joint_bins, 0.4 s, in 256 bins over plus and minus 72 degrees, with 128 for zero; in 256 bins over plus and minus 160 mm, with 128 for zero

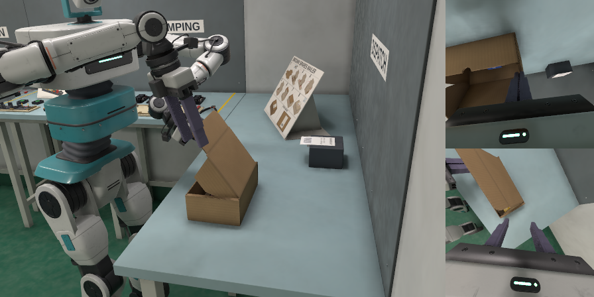R joints 98 45 -84 95 -86 86 -11, 535 -186 258, 21 18 -96, 87 -48 10, 60. L joints 86 14 -122 121 -157 99 127, 479 82 98, 82 13 -56, -14 99 3, 2. Torso joints 388. Base. Camera 970 -876 564, -43 82 -38, 89 45 -5

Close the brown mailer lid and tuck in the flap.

135 92 126 90 135 154 70 120 128 128 128 128 128 128 128 0 128 128 128 128
